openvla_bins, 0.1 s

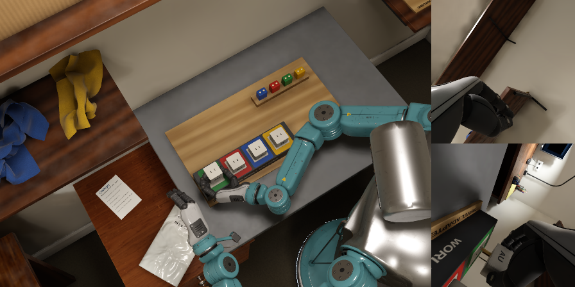R -4 94 1558, -47 -64 61, -86 50 -14, 38, tips 15 19 124, 21 72 126, 4 73 125. L -106 134 1333, -58 -50 64, 18 69 70, 0, tips 14 -41 123, 22 -50 126, 4 -50 125. Base. Camera 2421, -4 -38 -92

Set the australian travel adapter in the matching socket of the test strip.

128 129 129 128 128 128 62 128 128 128 128 128 128 128 128 128 128 128 128 128 128 128 0 128 128 128 128 128 128 128 128 128 128 128 128
